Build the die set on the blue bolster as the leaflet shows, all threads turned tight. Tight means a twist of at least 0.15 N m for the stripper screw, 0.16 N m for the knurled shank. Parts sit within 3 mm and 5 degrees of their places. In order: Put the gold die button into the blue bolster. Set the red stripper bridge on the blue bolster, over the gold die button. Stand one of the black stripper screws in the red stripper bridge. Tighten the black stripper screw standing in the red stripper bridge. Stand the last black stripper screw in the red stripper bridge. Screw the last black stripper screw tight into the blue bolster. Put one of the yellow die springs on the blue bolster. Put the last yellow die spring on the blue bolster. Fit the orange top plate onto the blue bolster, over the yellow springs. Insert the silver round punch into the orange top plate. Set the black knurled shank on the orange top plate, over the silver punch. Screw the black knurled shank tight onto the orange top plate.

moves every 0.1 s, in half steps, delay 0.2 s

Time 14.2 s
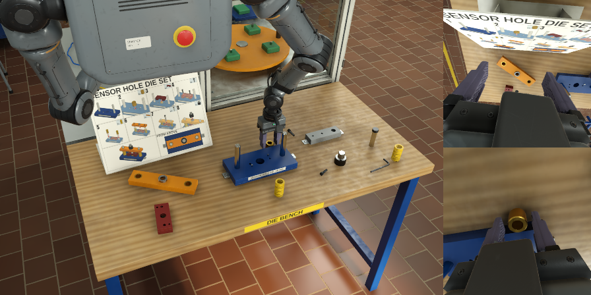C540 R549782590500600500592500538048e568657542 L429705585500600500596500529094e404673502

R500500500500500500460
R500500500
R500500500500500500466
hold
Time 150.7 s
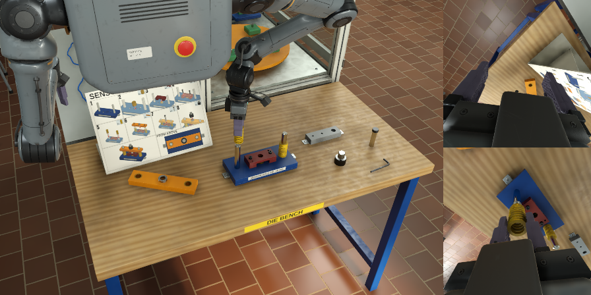C540 R517740556500600500513500599031e583632559 L365717554500600500555500583094e390682471

hold
R498514499
R498528499502500501500
R499538497
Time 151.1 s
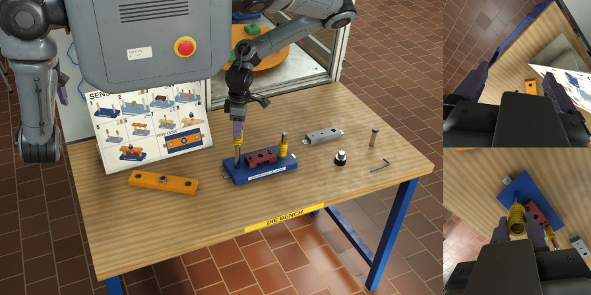C540 R517741556500600500513500599031e583632559 L365716554500600500555500583094e390682471

R503546499
R502560501
R500570500e474534504
R500574500
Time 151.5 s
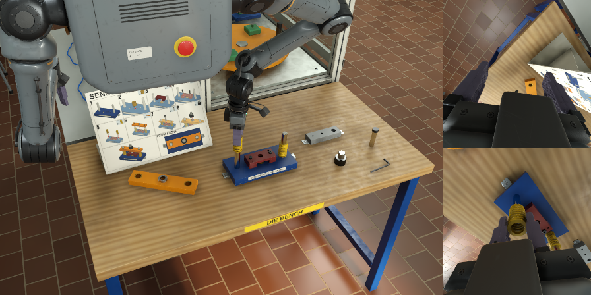C540 R517752556500600501513499599031e580637559 L365716554500600500555500583094e390682471

R500570500
R501556498
R500538500
R500518500
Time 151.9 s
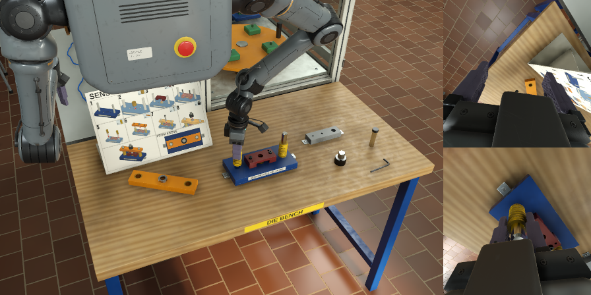C540 R516768556499600501513499599031e574645559 L365716554500600500555500583094e390682471

R500504500
hold
hold
R500502500500500500510
R500502500500500500508
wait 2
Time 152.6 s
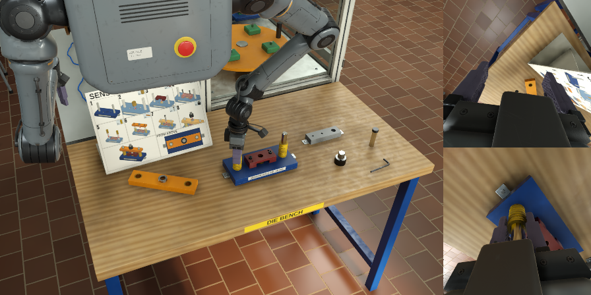C540 R517770556499600500513500599031e573646559 L365716554500600500555500583094e390682471

hold
hold
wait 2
R500474500
R500446500
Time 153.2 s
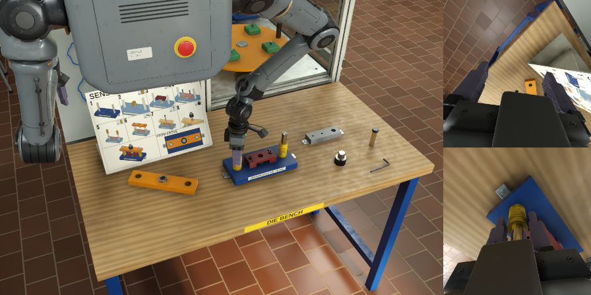C540 R517770556499600501513499599039e573647559 L365716554500600500555500583094e390682471

R501422503
R494410498e524456510
R466430494
R435466486
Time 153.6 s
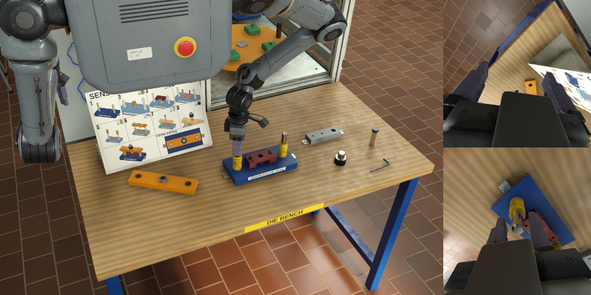C540 R516754556499600501513499599039e579638559 L365717554500600500555500583094e390682471

R410500478498502499500
R401520476499504497533
R398528477501504498500
R398532477500504500500e405562510
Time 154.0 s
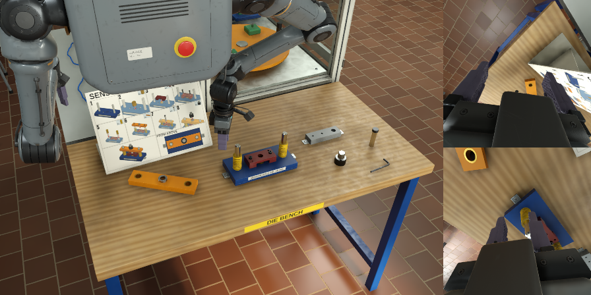C540 R499752552500600500515500599039e567648564 L365717554500600500555500583094e390682471

R401534476500504500500e402556505
R398532477500504500500e401552496
R398534477500504500500e402546486
R400536477500504500500e403540482
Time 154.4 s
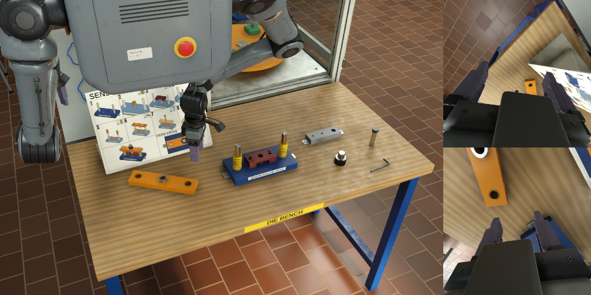C540 R476759546500600500518500598070e545661565 L365716554500600500555500583094e390682471

R405538477500504500500e404534479
R414540480
R443540487
R475538494
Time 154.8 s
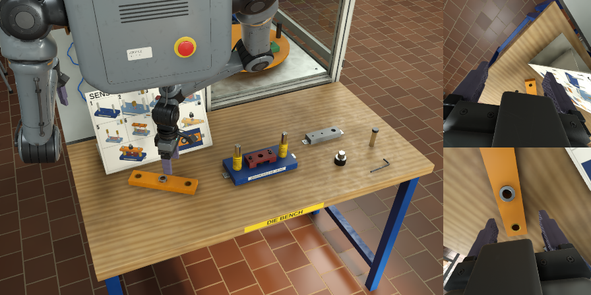C540 R455768542500600500520500598072e523669560 L365716554500600500555500583094e390682471

R496524499
hold
hold
hold
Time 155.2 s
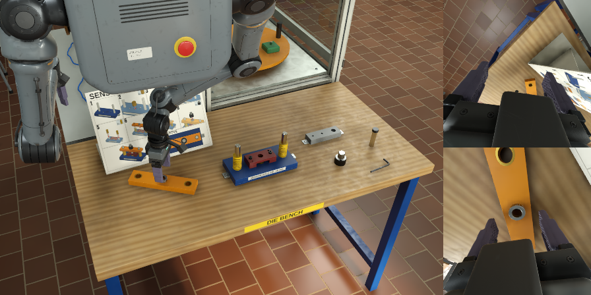C540 R451773541500600500520500598072e519670558 L365716554500600500555500583094e390682471

R497514501499502502500
R495530503
R496540501498500499500
R497544501
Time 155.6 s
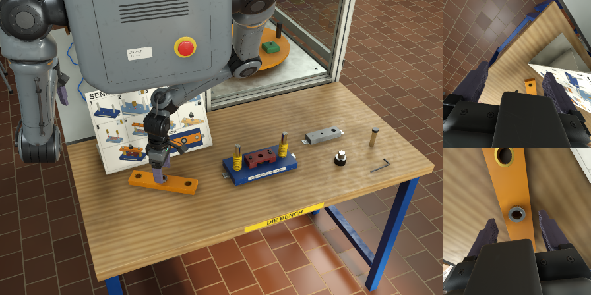C540 R451776541500600500521500598072e518670557 L365717554500600500555500583094e390682471

R500540500
R501530498
R500514500
R499504502
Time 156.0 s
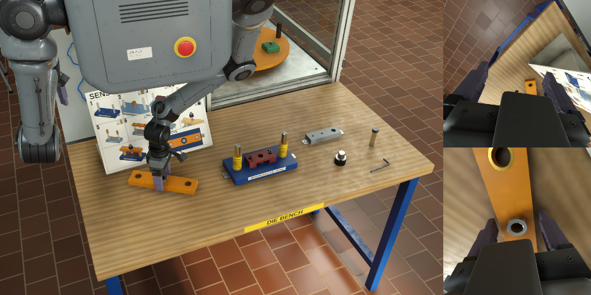C540 R451785541500600499521501598072e514672554 L365716554500600500555500583094e390682471

hold
R500500500502500501460
R500498500500500500460
R500498500500500500460
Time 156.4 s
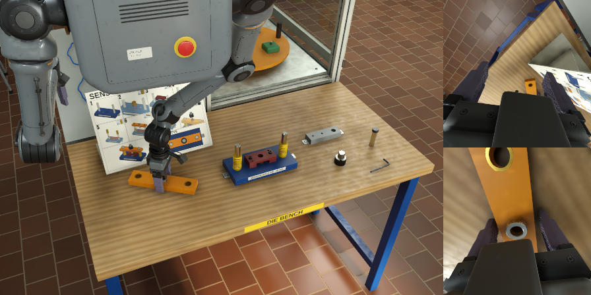C540 R451786541500600500521500598072e514672554 L365716554500600500555500583094e390682471

hold
hold
R500500500500500500460
R502500501500500500490
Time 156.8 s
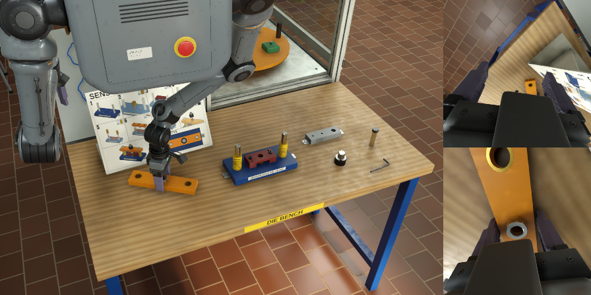C540 R451785541500600500521500598056e514672554 L365716554500600500555500583094e390682471

R500500500500500500490
R500500500500500500490
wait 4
R502476501e508494513
R504448501500498500500e522488524
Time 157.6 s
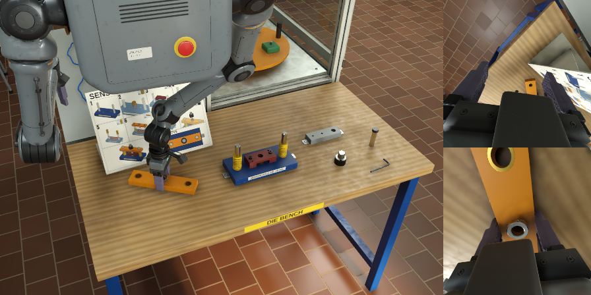C540 R451785541500600500521500598056e514672554 L365716554500600500555500583094e390682471

R509420505500494500500e539482531
R519398508500490500500e548480534
R536398511500484500500e556476534
R553408517500482500500e563470534
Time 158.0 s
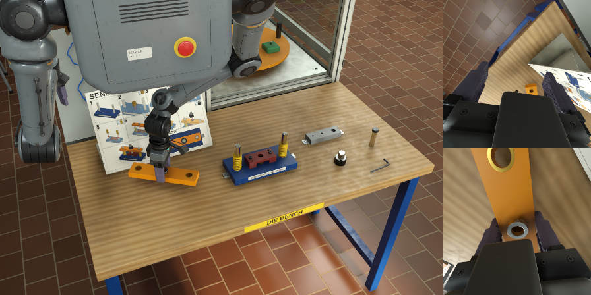C540 R453769542500600500517500599056e522669560 L365716554500600500555500583094e390682471

R571420520500482500500e572464533
R583434524500480500500e581460529
R592450527498480499500e590456522
R598462528498482499500e596450513
